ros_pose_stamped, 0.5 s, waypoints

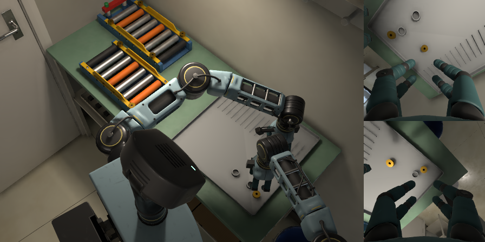R 431 9 154, 0 0 -100, -60 -80 0, 33, tips 19 -25 131, 19 25 131, -19 25 131, -19 -25 131. L 561 75 154, 0 0 -100, 45 89 0, 34, tips 19 25 131, 19 -25 131, -19 -24 131, -19 25 131. Base. Camera -30 -252 1264, 28 44 -85, 85 -53 0
right_pose: {position: {x: 0.4309, y: 0.0088, z: 0.1536}, orientation: {x: 0.948, y: -0.317, z: 0.000, w: 0.001}}
right_gripper: {position: 0.0333}
right_thumb: {thumb_x: 0.0185, thumb_y: -0.0246, thumb_z: 0.1307}
right_index: {index_x: 0.0186, index_y: 0.0250, index_z: 0.1309}
right_middle: {middle_x: -0.0186, middle_y: 0.0246, middle_z: 0.1312}
right_ring: {ring_x: -0.0186, ring_y: -0.0249, ring_z: 0.1307}
left_pose: {position: {x: 0.5605, y: 0.0748, z: 0.1538}, orientation: {x: 0.231, y: 0.973, z: 0.002, w: 0.002}}
left_gripper: {position: 0.0340}
left_thumb: {thumb_x: 0.0189, thumb_y: 0.0251, thumb_z: 0.1310}
left_index: {index_x: 0.0186, index_y: -0.0250, index_z: 0.1312}
left_middle: {middle_x: -0.0186, middle_y: -0.0245, middle_z: 0.1307}
left_ring: {ring_x: -0.0186, ring_y: 0.0245, ring_z: 0.1308}
base: {forward: 0.0000, left: 0.0000, turn_left: 0.000}

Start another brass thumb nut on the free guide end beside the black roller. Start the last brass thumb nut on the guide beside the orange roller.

right_pose: {position: {x: 0.4325, y: 0.0084, z: 0.0332}, orientation: {x: 0.949, y: -0.317, z: 0.000, w: 0.001}}
right_thumb: {thumb_x: 0.0185, thumb_y: -0.0243, thumb_z: 0.1307}
right_index: {index_x: 0.0186, index_y: 0.0245, index_z: 0.1309}
right_middle: {middle_x: -0.0186, middle_y: 0.0240, middle_z: 0.1306}
right_ring: {ring_x: -0.0186, ring_y: -0.0250, ring_z: 0.1307}
left_pose: {position: {x: 0.5608, y: 0.0753, z: 0.0340}, orientation: {x: 0.232, y: 0.973, z: 0.001, w: 0.000}}
left_gripper: {position: 0.0337}
left_thumb: {thumb_x: 0.0191, thumb_y: 0.0253, thumb_z: 0.1315}
left_index: {index_x: 0.0186, index_y: -0.0247, index_z: 0.1311}
left_middle: {middle_x: -0.0186, middle_y: -0.0247, middle_z: 0.1307}
left_ring: {ring_x: -0.0186, ring_y: 0.0247, ring_z: 0.1308}
base: {forward: 0.0001, left: -0.0002, turn_left: 0.000}
